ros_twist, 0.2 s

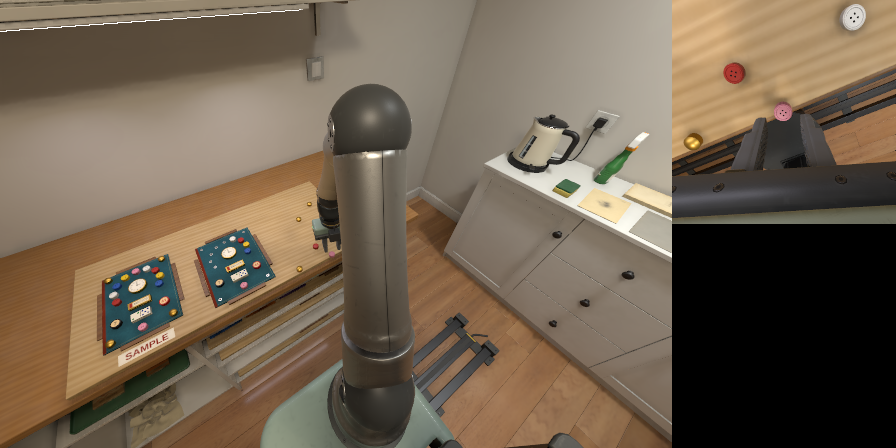R 434 -170 62, 0 0 -100, -33 -94 0, 32. Base. Camera 0 105 700, 58 -39 -72, -56 -83 0

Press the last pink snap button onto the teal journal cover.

twist: {linear: {x: 0.007, y: 0.000, z: -0.111}, angular: {x: 0.03, y: 0.03, z: 0.21}}
gripper: {position: 0.032}
cmd_vel: {linear: {x: 0.000, y: 0.000}, angular: {z: 0.00}}
